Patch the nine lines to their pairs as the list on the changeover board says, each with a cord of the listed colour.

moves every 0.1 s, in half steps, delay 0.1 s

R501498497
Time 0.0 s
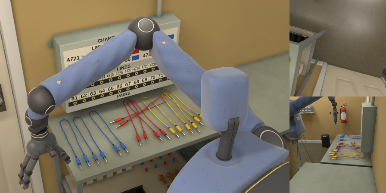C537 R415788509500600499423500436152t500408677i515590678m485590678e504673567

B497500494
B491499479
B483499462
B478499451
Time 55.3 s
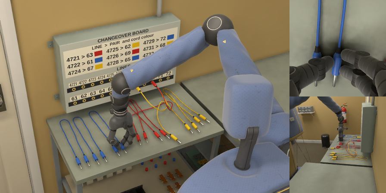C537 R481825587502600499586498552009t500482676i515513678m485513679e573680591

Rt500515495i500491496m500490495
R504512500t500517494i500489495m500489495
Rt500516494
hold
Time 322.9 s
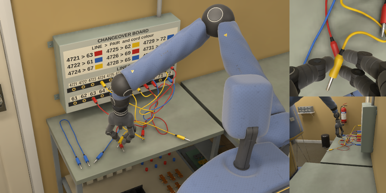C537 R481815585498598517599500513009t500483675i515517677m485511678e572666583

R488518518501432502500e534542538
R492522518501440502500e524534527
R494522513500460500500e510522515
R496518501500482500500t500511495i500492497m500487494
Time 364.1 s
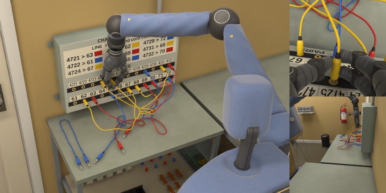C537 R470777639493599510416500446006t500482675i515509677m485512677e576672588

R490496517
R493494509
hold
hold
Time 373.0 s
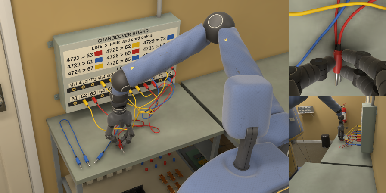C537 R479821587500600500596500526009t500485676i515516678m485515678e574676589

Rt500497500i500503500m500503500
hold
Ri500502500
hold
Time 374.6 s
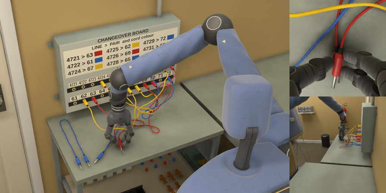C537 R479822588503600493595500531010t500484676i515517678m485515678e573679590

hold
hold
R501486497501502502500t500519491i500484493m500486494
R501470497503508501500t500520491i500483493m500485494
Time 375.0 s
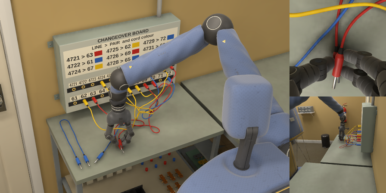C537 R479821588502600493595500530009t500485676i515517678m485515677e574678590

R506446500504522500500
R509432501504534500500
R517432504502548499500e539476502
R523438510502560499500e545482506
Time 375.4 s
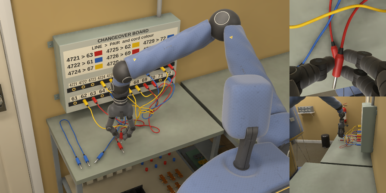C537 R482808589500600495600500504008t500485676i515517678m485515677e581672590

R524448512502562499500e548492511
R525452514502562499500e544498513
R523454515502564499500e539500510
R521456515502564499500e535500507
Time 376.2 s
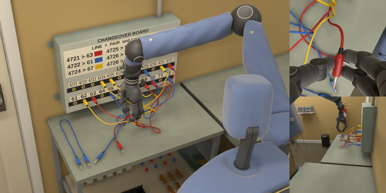C537 R491789598497600498559501419008t500485676i515517678m485515677e599669593

R510460526500562500500e517504504
R509460529499564498500e514502503
R507460529500564500500e510502503
R506462530502562499500e504486494
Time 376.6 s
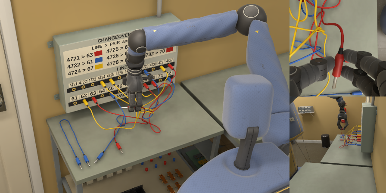C537 R493780605496600499513500401008t500485676i515517678m485515677e603669593

R503466533502562499500e497474486
R497468536500564500500e493488492
R493474542500564500500e484502498
R487478548502564499500e472490490
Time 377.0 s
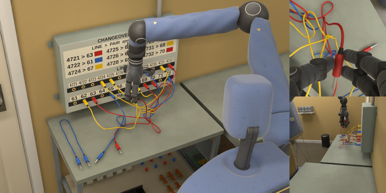C537 R493774614496600501465500406008t500485676i515517678m485515677e602666591

R480484553502564499500e461492490
R475490557502562499500e457514500
R468506566502556499500e447534508
R463518570500548500500e441542508
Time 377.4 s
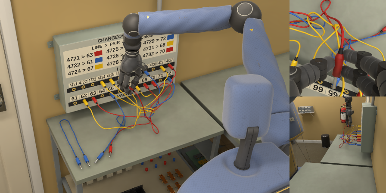C537 R488773628498600502426500433008t500485676i515517678m485515677e593667590

R468520556502530499500
R477516535503516501500
R490506513
hold
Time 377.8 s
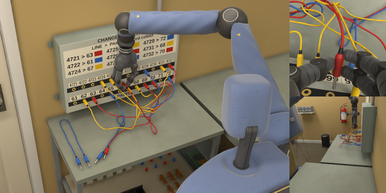C537 R483777638498600502416500445008t500485676i515517678m485515677e586672591

R501498497
hold
hold
R499498496
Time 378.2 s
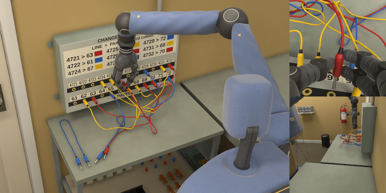C537 R483777638498600503417500445008t500485676i515517678m485515677e586672591

hold
hold
R499498496
R499498496
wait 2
R496496506499502498500
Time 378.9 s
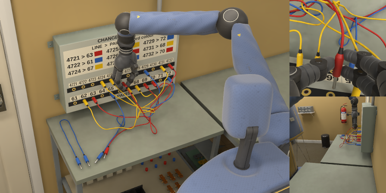C537 R483777638498600503417500445008t500485676i515517678m485515677e586672591

R493496516
R490498519
R491496516
R493494514500500500500
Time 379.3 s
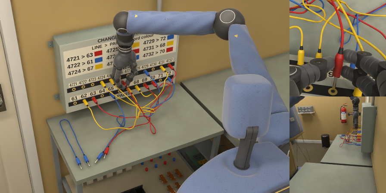C537 R482778641499600502416500446008t500485676i515517678m485515677e581674591

R492496512
R492498512m500484493
R492498512503502501500
R494498507
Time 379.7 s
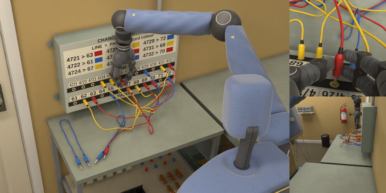C537 R480777644498600502416500446008t500485676i515517678m485515678e579675591

hold
R497498499502500499500
hold
R499498498
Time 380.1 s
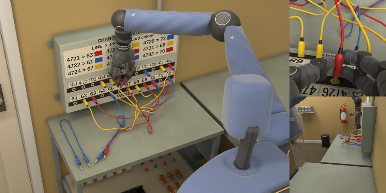C537 R480777645498600503416500446008t500485676i515517678m485515677e579675590

Rt500515493i500487495m500488495
R501498493505500502500t500505498i500496499m500496499
R502498488509500505500t500499500i500501500m500501500
R505498485511502506500t500498500i500502500m500502500
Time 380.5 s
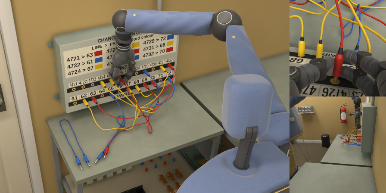C537 R480777645496600506416500446010t500483676i515517678m485515678e583674591

R504496483511502506500t500498500i500503500m500503500
R501496487
Ri500501500m500502500
hold
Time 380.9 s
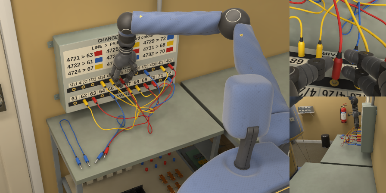C537 R481777643493599511416500447015t500481677i515520678m485518678e588673592

Ri500495500m500496500
hold
Ri500495500
Ri500495500m500499500
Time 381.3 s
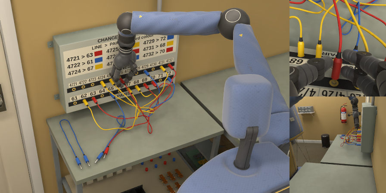C537 R481777643493599511416500446012t500481677i515515678m485515678e588674592

Ri500495500m500501500
Ri500495500
Rt500508497i500495498m500494498
Rt500523490i500484492m500482493
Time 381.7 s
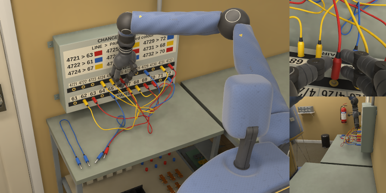C537 R481777643493599511415500447010t500481677i515512679m485515678e588673592

Rt500535481i500474486m500473487
Rt500538478i500471484m500470485
Rt500537478i500471484
hold
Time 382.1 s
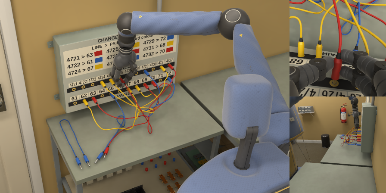C537 R481777643493599511415500447006t500484676i515512678m485513677e588673592

R497496499
R495494504
R493494509e483502496
R491496514
R488496518
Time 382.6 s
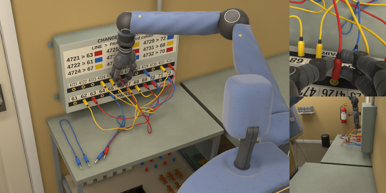C537 R480777644493599510415500447006t500484676i515512678m485513677e586673592

R487496522
R490496517
hold
hold
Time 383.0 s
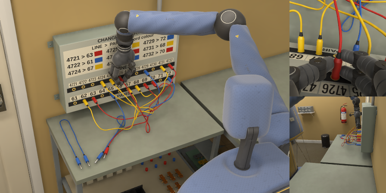C537 R479777646494599510415500447006t500484675i515512678m485513677e584674591

hold
R496496501m500471485
R499496498t500527486i500479490m500479490
R499494498t500509496i500496497m500495497
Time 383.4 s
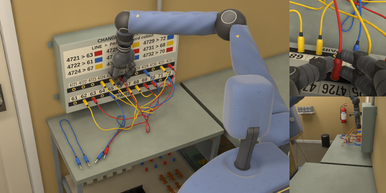C537 R479777646493599511415500447006t500484676i515512678m485513677e584674592

Rt500495500i500508500m500506500
Rt500493501i500510500m500508501
Rt500493501i500510501m500508501
Ri500505501m500505501
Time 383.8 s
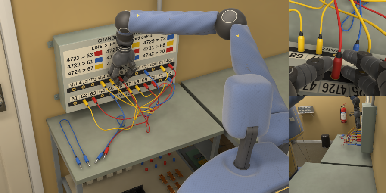C537 R479777646493599511415500447020t500478676i515520678m485519678e585674592

R500494496t500499500i500501500
R504482488500498500500t500501500i500499500
R510466477500494500500
R525454449499482498500m500499500
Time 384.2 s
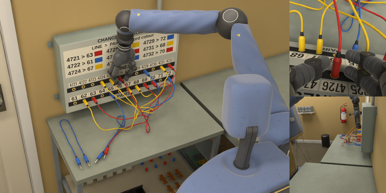C537 R480773644493599511417500445022t500477676i515522678m485522678e587671591

R537454421497466497500t500499500i500501500m500501500e548458490
R532466403494446496500
R520482399493432492500m500501500
R494496410495426493500
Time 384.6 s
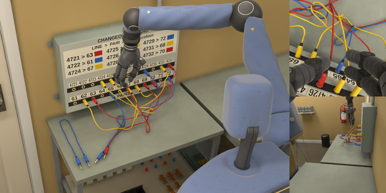C537 R487766625493600505443500418024t500476676i515522678m485523678e597662588

R470502424496424495500e473480481
R457504431499422496500e456480477
R451504436499422498500e453484478
R451506438499422498500e450488477
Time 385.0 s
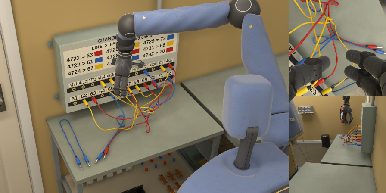C537 R478768610494600501499501400024t500476676i515522678m485523678e590656583

R451506438499424498500e449488475
R451506436500424500500e446486472
R451504438500424500500e444484468
R451506438499424498500e441486465
